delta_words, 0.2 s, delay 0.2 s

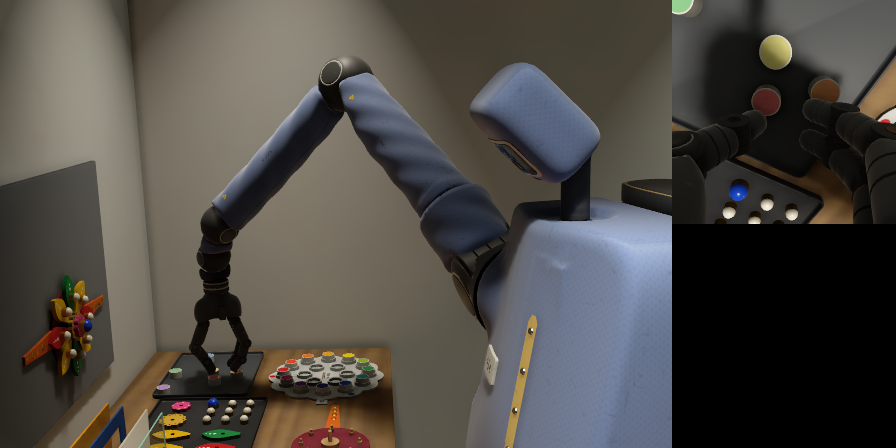R -297 650 1726, 1 100 0, 92 -1 39, 30, tips 0 -27 177, 15 26 178, -15 26 178. Base. Camera 707, -1 18 98, 100 4 0

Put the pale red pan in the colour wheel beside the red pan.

R left 22 down 4 away 3 tipleft 1t500500500i500501500m500501500
